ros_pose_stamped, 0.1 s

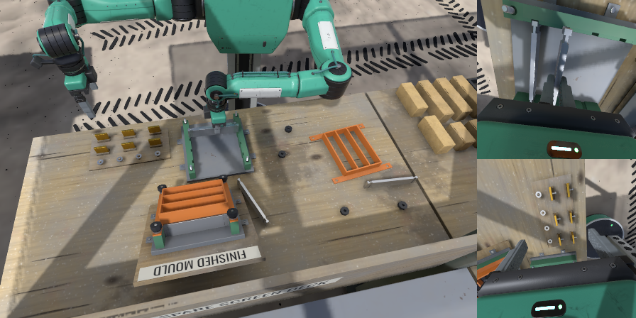R 538 -497 277, 0 0 -100, -98 -18 0, 110. L 508 -119 96, 1 -4 -100, 98 19 0, 10. Base. Camera 1188 -58 953, -54 2 -84, 1 100 1
right_pose: {position: {x: 0.5384, y: -0.4968, z: 0.2773}, orientation: {x: 0.769, y: -0.639, z: 0.000, w: 0.001}}
right_gripper: {position: 0.1100}
left_pose: {position: {x: 0.5077, y: -0.1190, z: 0.0964}, orientation: {x: 0.638, y: 0.770, z: -0.013, w: 0.016}}
left_gripper: {position: 0.0097}
base: {forward: 0.0000, left: 0.0000, turn_left: 0.000}

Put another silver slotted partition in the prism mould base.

right_pose: {position: {x: 0.5383, y: -0.4964, z: 0.2775}, orientation: {x: 0.769, y: -0.639, z: 0.000, w: 0.001}}
left_pose: {position: {x: 0.5073, y: -0.1186, z: 0.0923}, orientation: {x: 0.638, y: 0.770, z: -0.014, w: 0.017}}
left_gripper: {position: 0.0000}
base: {forward: -0.0001, left: 0.0000, turn_left: 0.000}
